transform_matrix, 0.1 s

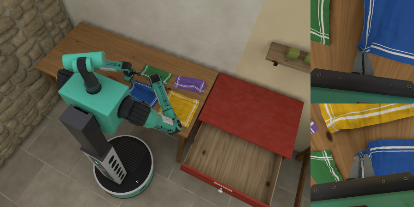R 516 -119 870, 17 0 -99, -99 -1 -17, 8. L 519 123 869, 17 -1 -98, -98 -1 -17, 2. Base. Camera -382 -637 2385, 44 27 -85, 47 -88 -4
right matrix: 0.010 -0.986 0.166 0.516 -1.000 -0.009 0.003 -0.119 -0.001 -0.166 -0.986 0.870; gripper: 0.008
left matrix: 0.007 -0.985 0.173 0.519 -1.000 -0.009 -0.011 0.123 0.012 -0.173 -0.985 0.869; gripper: 0.002
base: 0.000 0.000 0.000

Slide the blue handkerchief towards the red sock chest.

right matrix: 0.010 -0.972 0.234 0.498 -1.000 -0.009 0.003 -0.119 -0.001 -0.234 -0.972 0.880; gripper: 0.005
left matrix: 0.015 -0.968 0.249 0.502 -1.000 -0.017 -0.009 0.124 0.013 -0.249 -0.969 0.879; gripper: 0.005
